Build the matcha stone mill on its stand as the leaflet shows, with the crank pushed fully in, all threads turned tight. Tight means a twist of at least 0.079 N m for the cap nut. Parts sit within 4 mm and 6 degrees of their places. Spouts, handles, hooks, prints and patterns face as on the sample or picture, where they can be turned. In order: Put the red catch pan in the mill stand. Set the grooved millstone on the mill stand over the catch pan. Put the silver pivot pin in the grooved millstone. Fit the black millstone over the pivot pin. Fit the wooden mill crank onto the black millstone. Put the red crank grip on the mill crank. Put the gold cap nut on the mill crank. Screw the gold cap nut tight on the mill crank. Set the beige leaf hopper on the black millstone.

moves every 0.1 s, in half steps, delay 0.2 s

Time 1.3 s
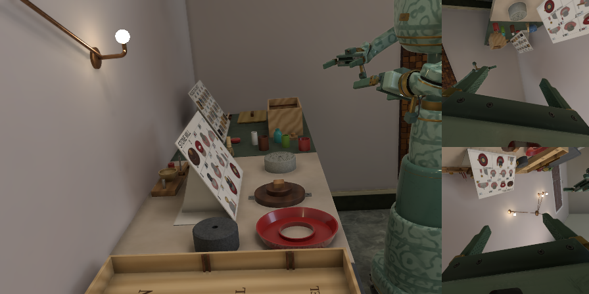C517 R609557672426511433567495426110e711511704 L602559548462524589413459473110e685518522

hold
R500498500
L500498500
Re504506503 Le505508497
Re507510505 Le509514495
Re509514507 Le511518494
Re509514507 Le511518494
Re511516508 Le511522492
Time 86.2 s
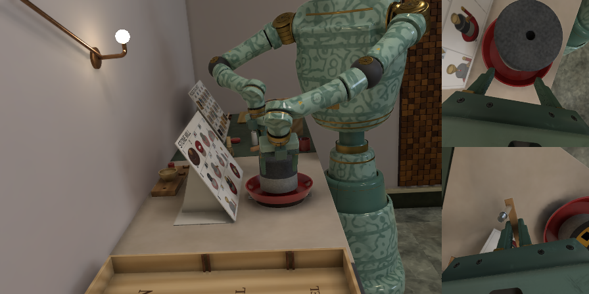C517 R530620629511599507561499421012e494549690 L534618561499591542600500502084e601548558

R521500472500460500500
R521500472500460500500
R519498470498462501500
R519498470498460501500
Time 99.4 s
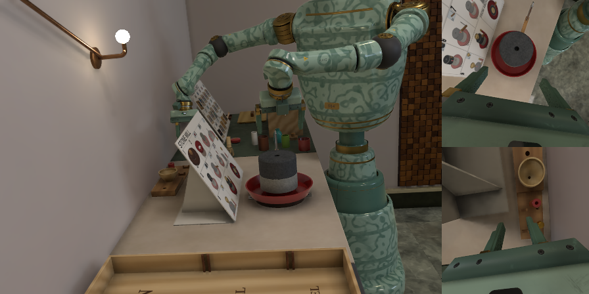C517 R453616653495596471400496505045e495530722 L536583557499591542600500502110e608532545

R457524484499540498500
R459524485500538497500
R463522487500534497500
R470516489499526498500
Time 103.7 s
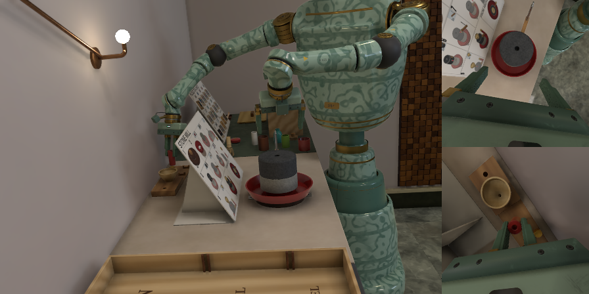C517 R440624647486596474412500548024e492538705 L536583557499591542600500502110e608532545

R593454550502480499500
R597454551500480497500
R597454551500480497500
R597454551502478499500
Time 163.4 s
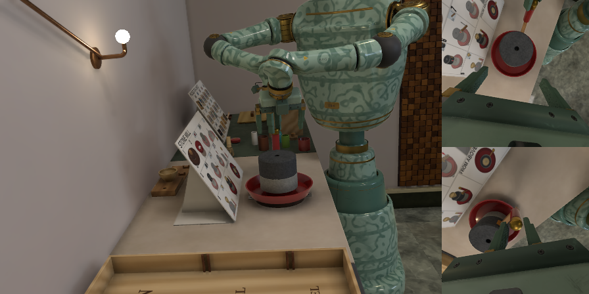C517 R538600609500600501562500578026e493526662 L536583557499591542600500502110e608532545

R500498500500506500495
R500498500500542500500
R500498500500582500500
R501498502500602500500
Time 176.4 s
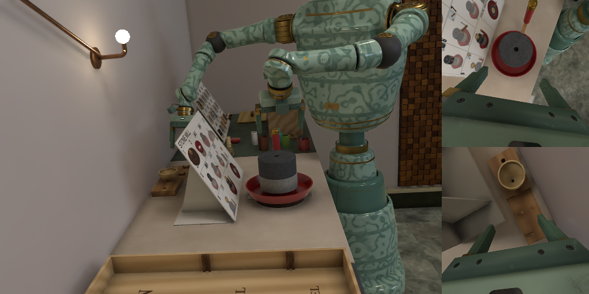C517 R449621651484592464407499537090e493525718 L536583557499591542600500502110e608532544

R456506403493508501500
R466504424496506501500
R479502444496504501500
R491500468
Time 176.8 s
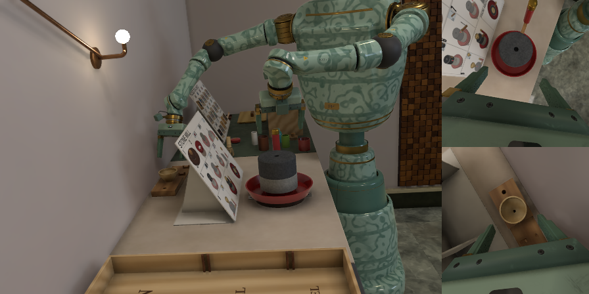C517 R439623632482590461409500542090e489532700 L536583557499591542600500502110e608532544

hold
R502498496
hold
hold
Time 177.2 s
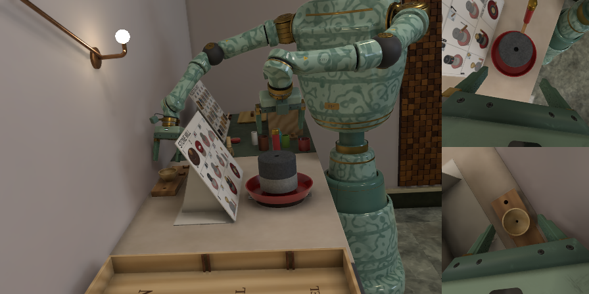C517 R436623627481589460410500543090e489535693 L536583557499591542600500502110e608532544

R502500499
hold
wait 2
R502508499
R502522499
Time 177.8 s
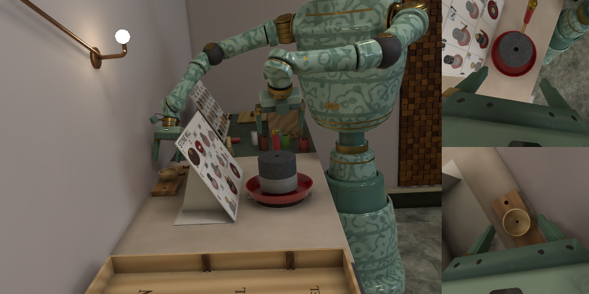C517 R436623626481589459410500543090e489535692 L536583557499591542600500502110e608532544

R500536497501500502500
R499542496
R499540493e511532467
R499536496
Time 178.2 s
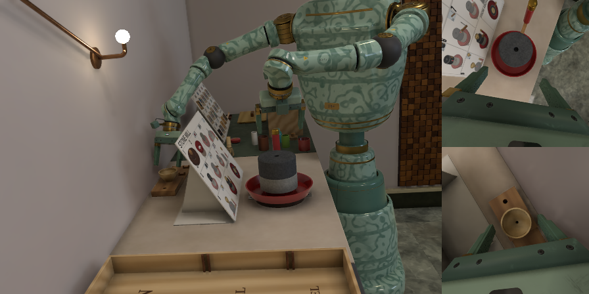C517 R436629626481590460410500543090e490538690 L536583557499591542600500502110e608532544

R500526497
R500518500502500499500
R499508498
hold
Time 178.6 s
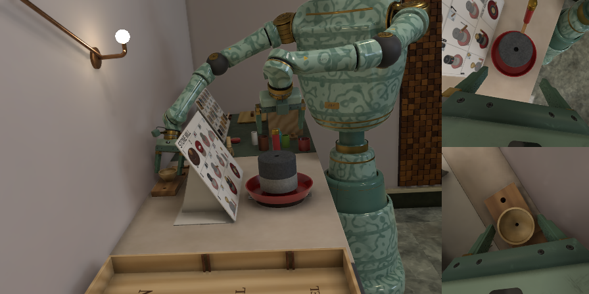C517 R436636625481590460410500543090e493544685 L536583557499591542600500502110e608532545

hold
R500498500498500501476
hold
R501498502500500500500
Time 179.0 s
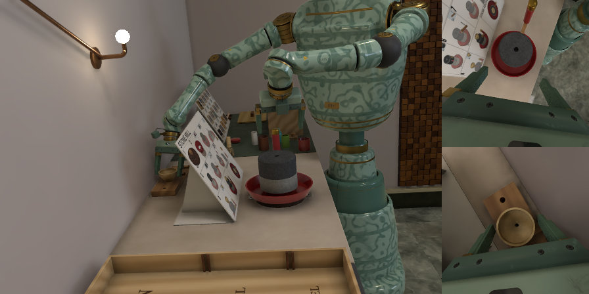C517 R436637624481590460410500543090e493546683 L536583557499591542600500502110e608532545

hold
R500496500
R500488500500500500494
R500478500
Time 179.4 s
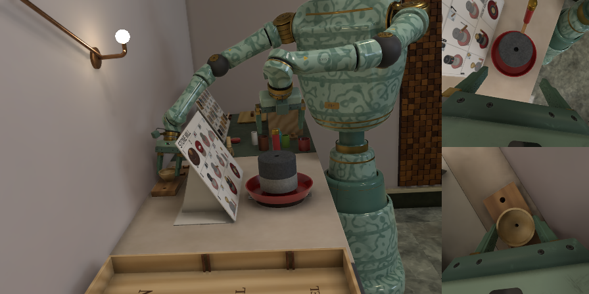C517 R436637625481590460410500543070e493546684 L536583557499591542600500502110e608532545

R500462500
R503450500
R503448500
R503460500
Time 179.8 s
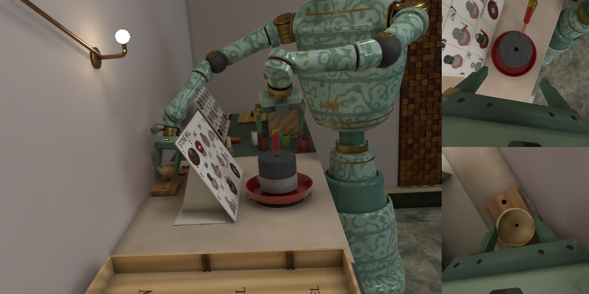C517 R436631624481590460410500543070e492542686 L536583557499591542600500502110e608532545

R500476500
hold
hold
hold
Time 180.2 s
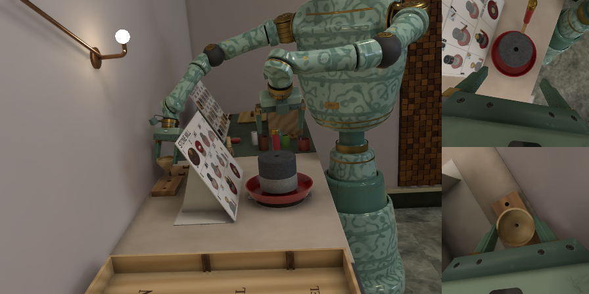C517 R436624624481590460410500543070e490536690 L536583557499591542600500502110e608532545

R505476503
R511450507500498500500e492454528
R518422511
R522404513500496500500
R524392516
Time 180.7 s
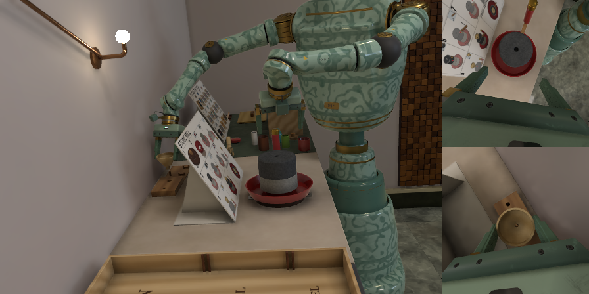C517 R437619625481590460409500543070e489531693 L536583557499591542600500502110e608532545

R524388516502496499500
R526386515500496497500e509446550
R523386515e512454548
R524386516500496500500
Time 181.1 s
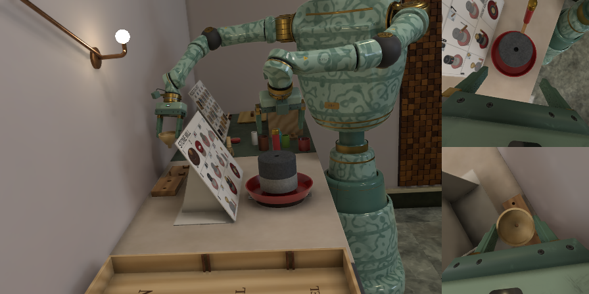C517 R441598628481590460409499541070e489519705 L536583557499591542600500502110e608532545

R527390513
R537402503502496499500
R548418491502494499500
R566442472502494499500
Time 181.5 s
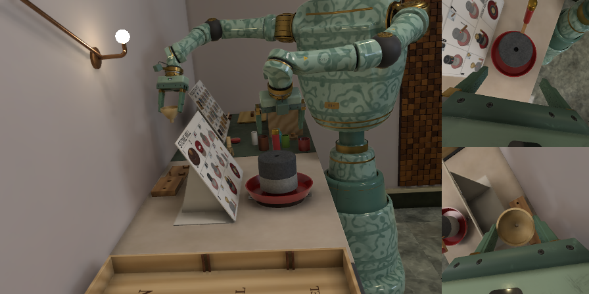C517 R447575631482589459408499539070e492511715 L536583557499591542600500502110e608532545

R583462458
R595478448500494500500e497476481
R598484442500494500500
R601488440499494498500
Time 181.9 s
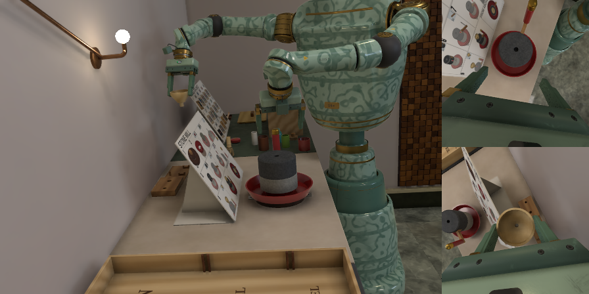C517 R459562626484590459407499536070e493507717 L536583557499591542600500502110e608532545

R601490440500494497500
R600490441
R600488441500494500500
R601488443500494500500e498462430
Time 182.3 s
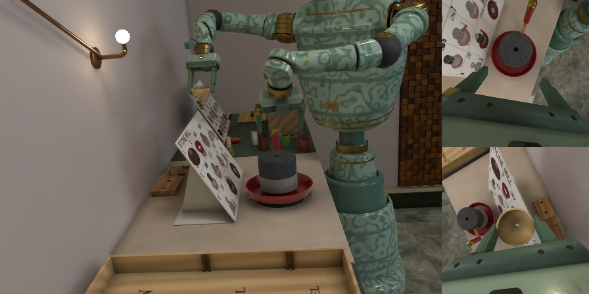C517 R480559614486590459405500532070e491502709 L536583557499591542600500502110e608532545

R601488443499494498500e505458420
R601490440499494498500
R597496441500494500500
R586512447500494500500
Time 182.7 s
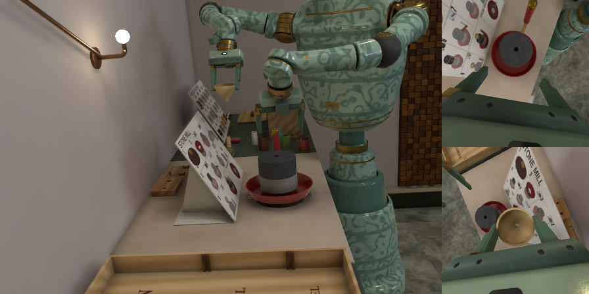C517 R501557602487590458404500529070e491494694 L536583557499591542600500502110e608532545

R576532453499494498500
R560560459499494498500
R548584464500494500500
R541598468500494500500
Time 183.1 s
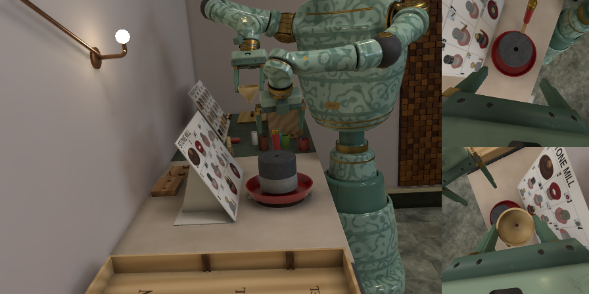C517 R519560590489590458403500525070e494490675 L536583557499591542600500502110e608532545

R539600469499494498500
R538600470499494498500
R532594473498494501500
R526580478498494501500
